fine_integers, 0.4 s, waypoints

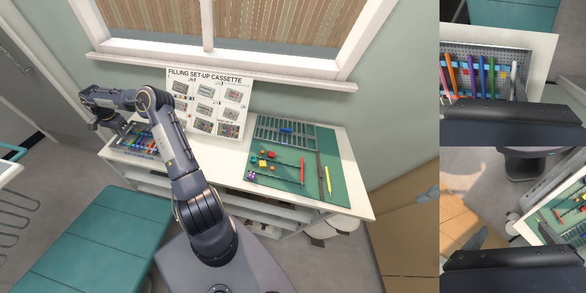R 413 -166 309, 0 0 -100, 0 100 0, 110. L -34 766 47, 0 0 -100, -61 79 0, 9. Base. Head 52 52. Camera 18 61 621, 39 48 -78, 78 -62 0
41261,-16630,30946,-7,-31397,14,11000,-3425,76593,4717,10069,-29753,-32,870,0,0,0,8993,9011

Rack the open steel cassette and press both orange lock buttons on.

41248,-16646,30950,-8,-31406,15,11000,-3484,76528,4113,10068,-29749,-30,586,6,-5,0,8991,9011
